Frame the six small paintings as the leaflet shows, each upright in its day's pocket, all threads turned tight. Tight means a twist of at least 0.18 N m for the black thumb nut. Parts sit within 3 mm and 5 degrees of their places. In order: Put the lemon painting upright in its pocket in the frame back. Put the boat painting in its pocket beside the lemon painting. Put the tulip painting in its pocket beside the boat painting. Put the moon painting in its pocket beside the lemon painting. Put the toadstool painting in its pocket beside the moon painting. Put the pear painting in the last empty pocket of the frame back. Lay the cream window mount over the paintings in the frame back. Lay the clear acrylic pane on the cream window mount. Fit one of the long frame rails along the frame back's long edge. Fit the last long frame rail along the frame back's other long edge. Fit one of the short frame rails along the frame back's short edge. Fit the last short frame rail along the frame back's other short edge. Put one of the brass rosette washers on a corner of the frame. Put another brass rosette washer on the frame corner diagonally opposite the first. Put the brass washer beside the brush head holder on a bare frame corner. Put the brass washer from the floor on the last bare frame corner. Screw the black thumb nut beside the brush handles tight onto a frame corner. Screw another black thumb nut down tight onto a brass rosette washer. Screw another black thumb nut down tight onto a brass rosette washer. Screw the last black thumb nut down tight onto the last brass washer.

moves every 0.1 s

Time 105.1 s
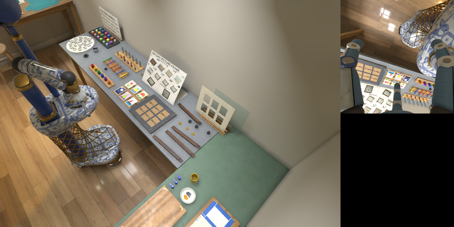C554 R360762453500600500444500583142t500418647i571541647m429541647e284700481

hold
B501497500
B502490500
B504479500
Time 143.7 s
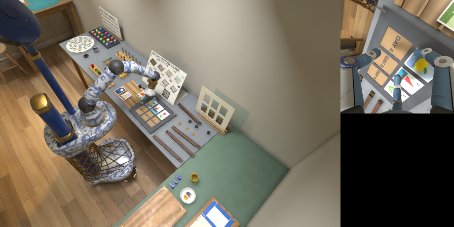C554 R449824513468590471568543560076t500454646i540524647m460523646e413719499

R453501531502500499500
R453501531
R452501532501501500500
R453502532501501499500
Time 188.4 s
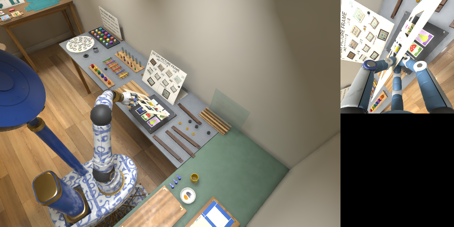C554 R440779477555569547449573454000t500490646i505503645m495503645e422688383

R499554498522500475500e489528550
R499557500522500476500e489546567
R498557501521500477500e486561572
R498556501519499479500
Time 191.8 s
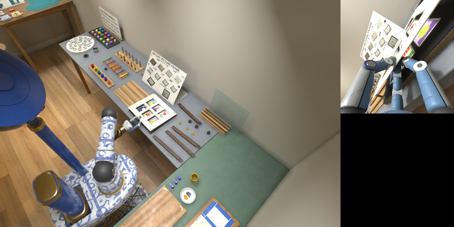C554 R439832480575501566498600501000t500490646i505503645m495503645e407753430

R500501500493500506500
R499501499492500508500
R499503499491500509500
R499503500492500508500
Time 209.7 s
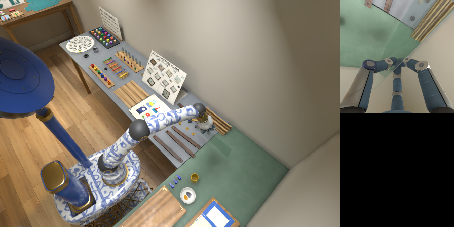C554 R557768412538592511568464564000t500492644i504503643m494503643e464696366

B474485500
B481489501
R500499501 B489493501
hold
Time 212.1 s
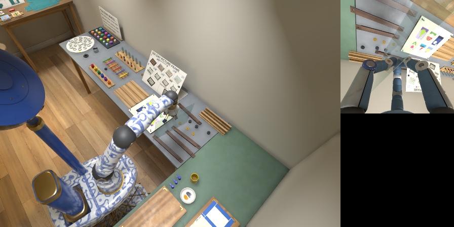C554 R499761437502597525438482577000t500492644i504504643m494503643e451690356

R459496527498466497500e506505509
R459496527498466497500
R460496527499467497500
R459496527499467497500
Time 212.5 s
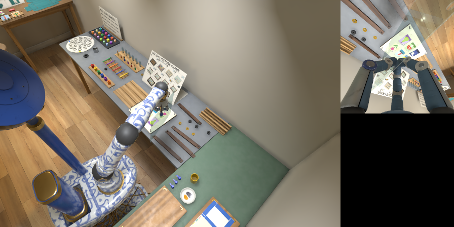C554 R482760449496598521409488539000t500492644i504503643m494503643e452692361

R458496526499467497500
R459496527500468497500
R459497527501467496500
R459497527501467496500
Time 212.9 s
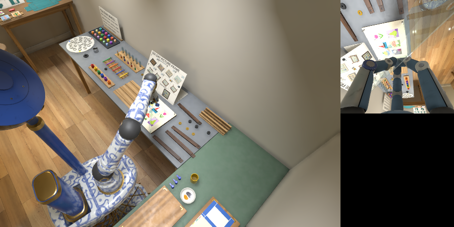C554 R464759460492598516401493492000t500492644i504504643m494503643e454695370

R459498526502467497500
R459498526502468497500
R461498525503470497500
R468499520503475496500
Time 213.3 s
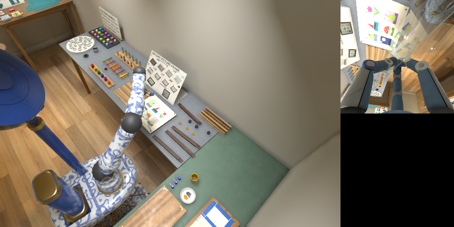C554 R447758471490598514415498448000t500492644i504504643m494503643e454699381

R477501514504482495500
R487504506509490490500
R495508501515497484500
R498514498519500478500e474470467
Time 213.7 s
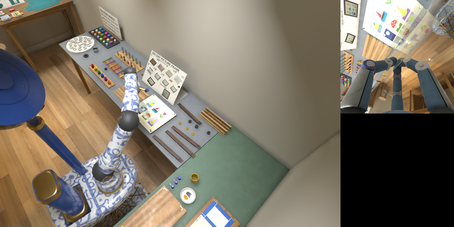C554 R441760475498598521426512434000t500492644i504504643m494503643e449696379

R499522498522501476500
R499531498523502474500
R500535497522502475500
R499534496520501478500
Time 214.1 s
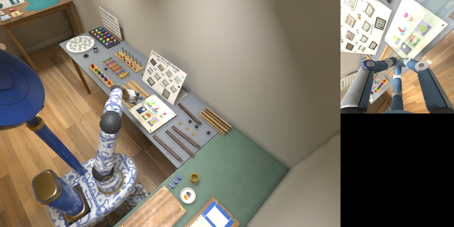C554 R442772475534579551440560447000t500491644i504504643m494504643e432686372

R499531496518501481500
R500533496518501481500
R500541499520501478500
R499549501523500477500
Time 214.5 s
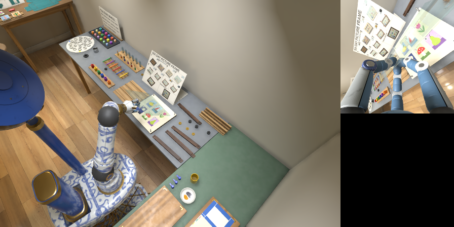C554 R442786475553552567460585465000t500491644i504504643m494504643e431691386

R498554502523500477500
R498556499521500479500
R499555498519500480500e482589571
R500549497516500482500e466581554
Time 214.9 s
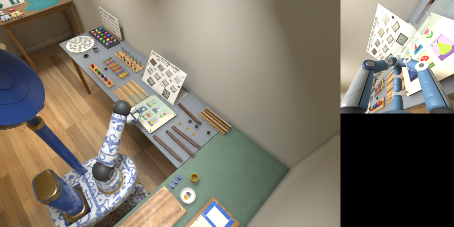C554 R442805476561518577484598489000t500491644i504504643m494504643e432724419

R499538498512500485500e463564536
R500526498509500490500e471546521
R501513499505500495500e485524509
Re494508503
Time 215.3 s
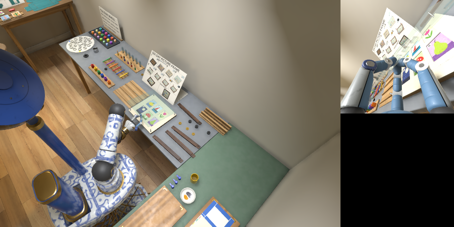C554 R442819476562495578502600505000t500491645i504504643m494504643e421743429

hold
hold
R502503498502500497500
R503507497502498494500e490515504
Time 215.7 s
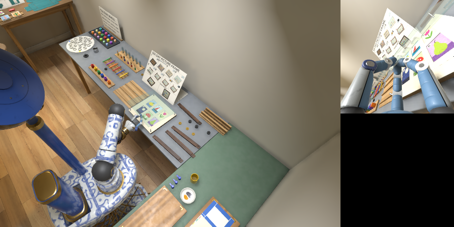C554 R442819475562493578504600506000t500491645i504504643m494504643e420744429

R503512496502497493500e484520505
R503513496503497493500e480521506
R503513497e483522504
R502512498501499497500e487515503
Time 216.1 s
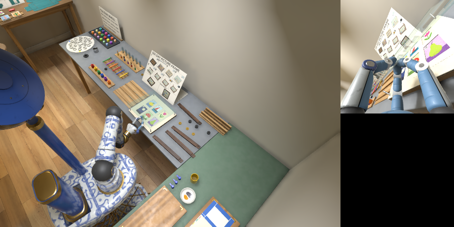C554 R443824474558486580511599509000t500491645i504504643m494504643e413753431

R501508499
hold
hold
hold
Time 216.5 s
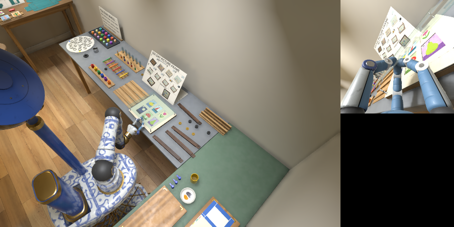C554 R443826474558486581512599508000t500491645i504504643m494504643e411755432

R500499500501501499500e495502500
R500499500501501498500e492503500
Re493503500
hold
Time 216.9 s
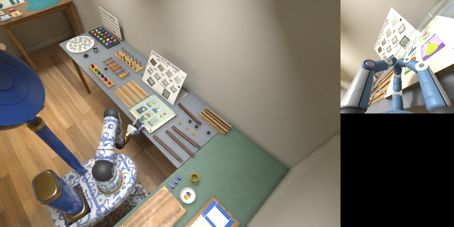C554 R443826474558485580514599508000t500491645i504504643m494504643e409755432

hold
hold
R500504500501500499500
R500509500e492512501
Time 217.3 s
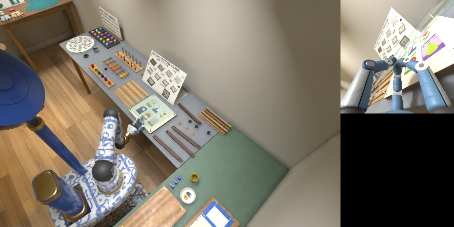C554 R443826474558485580514599509000t500491645i504504643m494504643e409756432

R500511499501501499500e489512501
R500509499e488513500
R500506499
R500502500
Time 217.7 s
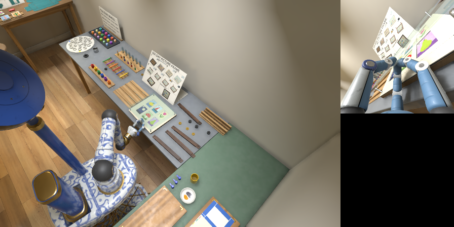C554 R444831474559484579515599509000t500491645i504504643m494504643e405761432

hold
hold
R500499500500500501500
R500499501497500504500e492489499
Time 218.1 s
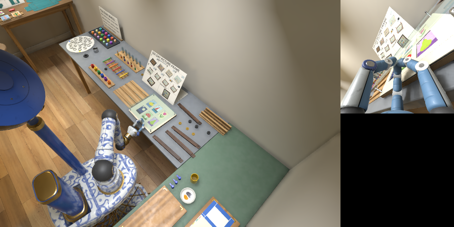C554 R444831474559485580514599509000t500491645i504504643m494504643e405760432

R500499501495500506500e485481498
R499499500494500507500e483480497
R499501499495500506500e486484497
R499503499497500503500
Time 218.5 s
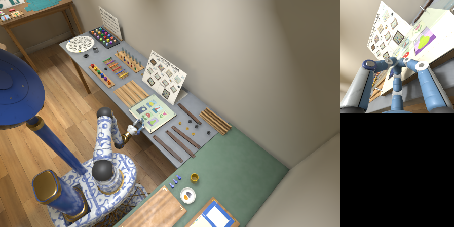C554 R444832474559497580504600500000t500491645i504504643m494504643e399753431

R499504499498500502500
R499503499496500504500
R499501499494500506500
R500500499491500509500
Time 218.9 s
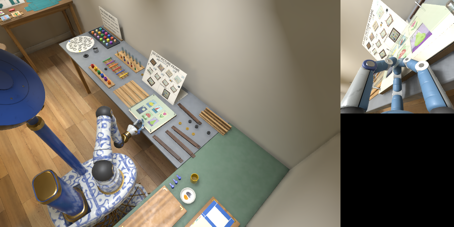C554 R443833474559504580500600495000t500491644i504504643m494504643e400750430

R500501499490500510500
R499500499491500509500
R499500500494500506500
R499500500497500503500
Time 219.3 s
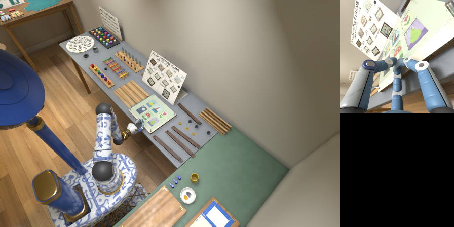C554 R443834474558522579487598482000t500492644i504504643m494504643e403740428

hold
hold
R500499499499500501500t500521486i475484477m525485478
Rt500510494i488492491m512493491
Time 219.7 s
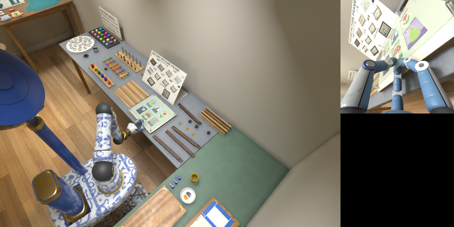C554 R443834474557523578486597481000t500492644i504504643m494504643e403739428

Rt500499500i500500501m501500500
Ri501500500m499500500
Rt500499500i501500500m499500500
R500499500t500499500i501500499m499500499
hold
Rt500499499
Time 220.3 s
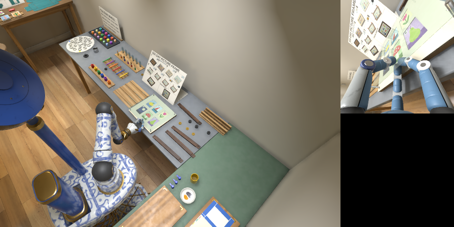C554 R443834474557524578486597481004t500488644i507506644m492506643e403738428

Rt500500499i500499499
hold
R500499500
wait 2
R498499498m500499499
R495499496
R493499494
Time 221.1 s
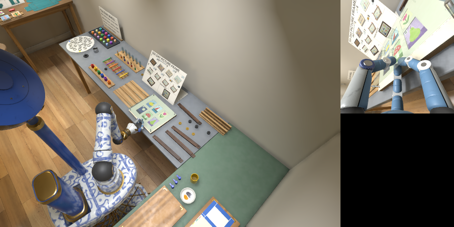C554 R442834473557524578486597481004t500489644i507506643m492506643e403738428

R493500493m501498500
R490499491i499498499
R486497488
R485495487t500501500m501500500
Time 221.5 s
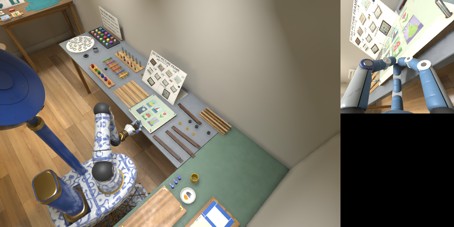C554 R439834470557524578486597481003t500489644i507506643m492504643e400738427

R487495488t500499501i502501501m498502501
R492497492t500497502i505503502m496503502
R496499496t500496502i506503503m495503503
Rt500496502
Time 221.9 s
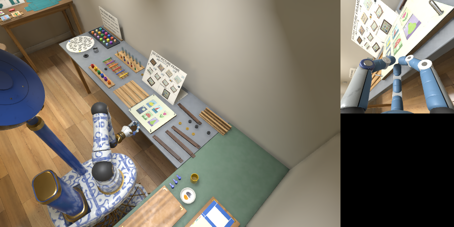C554 R434832466557524578485597481007t500487645i509506644m490506644e398737427

R500500500i503502502m497502502
Rt500497501i503501501m497502501
R501493500499504501500t500493500i507504500m493504500
R502484499497510502500t500488500i511506500m489506500
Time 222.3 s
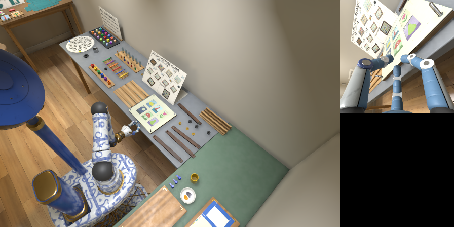C554 R434830466560525576484597480022t500481646i516509646m484509646e398735426

R509480494494521505500t500485500i514508500m486508500
R518481488491533510500
R525485483490542515500
R528489481491547518500
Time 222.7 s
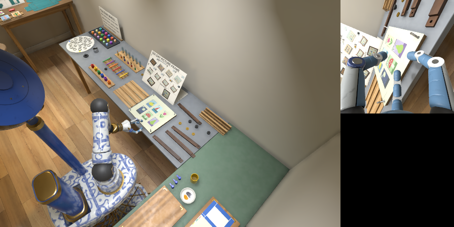C554 R443824459582543537460590483049t500468647i528516646m472516646e403720420

R530492480494549519500
R532494479497549520500
R534496479501549521500
R535497478504549520500
